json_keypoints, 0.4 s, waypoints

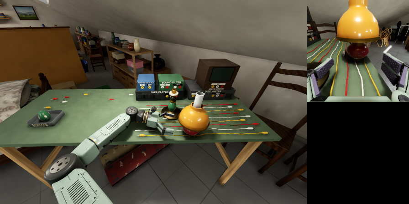R 694 -146 838, -22 -97 -14, -97 22 0, 120. Base. Camera 244 -5 1312, 81 -5 -58, -6 -100 0
{"arm": {"points": [720.6, -30.0, 855.0, 762.4, -161.4, 838.3, 626.0, -130.2, 838.0]}, "base": [0.0, 0.0, 0.000]}

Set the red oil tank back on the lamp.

{"arm": {"points": [714.6, -49.7, 850.1, 752.8, -180.4, 833.3, 623.2, -150.6, 833.0]}, "base": [-0.2, 0.3, 0.000]}
